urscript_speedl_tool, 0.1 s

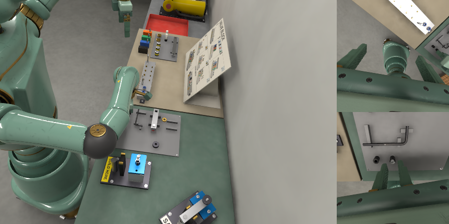R -81 739 585, 0 100 0, 13 0 -99, 23. L -127 507 882, 0 100 0, 33 0 -94, 110. Base. Camera 1653, 10 76 64, 99 -13 0

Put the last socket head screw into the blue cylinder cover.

speedl(in_tool([0.002, -0.002, 0.023, 0.00, 0.00, 0.00]), a=5) # right
rq_move(202) # right
speedl(in_tool([0.000, 0.000, 0.000, 0.00, 0.00, 0.00]), a=5) # left
rq_move(0) # left
set_base([0.000, 0.000, 0.00])
